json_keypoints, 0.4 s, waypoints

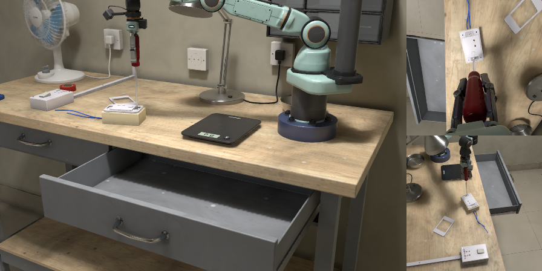R 457 -241 361, 1 0 -100, -38 -92 0, 27. Camera 658 1141 617, -27 -90 -35, -96 29 0
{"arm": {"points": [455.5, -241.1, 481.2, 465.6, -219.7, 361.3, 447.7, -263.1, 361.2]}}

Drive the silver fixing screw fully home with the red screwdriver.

{"arm": {"points": [453.9, -239.1, 487.2, 455.2, -230.5, 367.1, 456.2, -250.5, 367.4]}}
